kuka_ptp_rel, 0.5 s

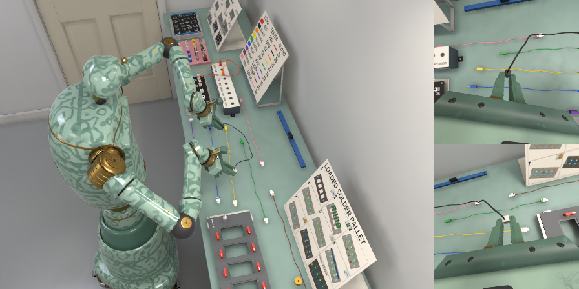R joints 56 36 -65 125 59 -116 108, 502 -138 162, 69 -1 -73, 0 -100 1, 15. L joints 104 33 -111 117 82 -88 100, 501 132 161, 50 5 -86, -26 -94 -21, 11. Torso joints 347. Base. Camera 311 -1178 1448, 9 68 -73, 98 -18 -5

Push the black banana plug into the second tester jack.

R: PTP_REL {A1 0.02, A2 -0.16, A3 -0.04, A4 0.13, A5 0.11, A6 -0.41, A7 0.27}
R: GRIP(0.0)
L: PTP_REL {A1 0.04, A2 0.22, A3 -0.02, A4 0.28, A5 -0.10, A6 -0.01, A7 0.08}
L: GRIP(0.0)
SET_base({forward -33.7, left 121.1, turn_left 0.14})
